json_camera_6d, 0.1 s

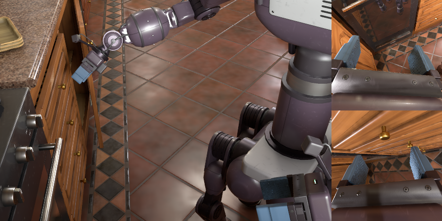R -302 -117 1261, -66 75 5, -9 -14 99, 83. L 181 164 643, -92 19 35, 31 -22 93, 94. Camera 1385, -1 -79 -61
{"right": {"position": [-0.302, -0.117, 1.261], "rotation": [-0.744, -0.649, -0.160, -0.088, -0.142, 0.986], "gripper": 0.083}, "left": {"position": [0.181, 0.164, 0.643], "rotation": [-0.256, -0.955, -0.147, 0.305, -0.225, 0.925], "gripper": 0.094}}

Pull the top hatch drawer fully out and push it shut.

{"right": {"position": [-0.263, -0.142, 1.259], "rotation": [-0.744, -0.649, -0.159, -0.088, -0.142, 0.986], "gripper": 0.091}, "left": {"position": [0.181, 0.164, 0.643], "rotation": [-0.257, -0.955, -0.147, 0.306, -0.225, 0.925], "gripper": 0.094}}
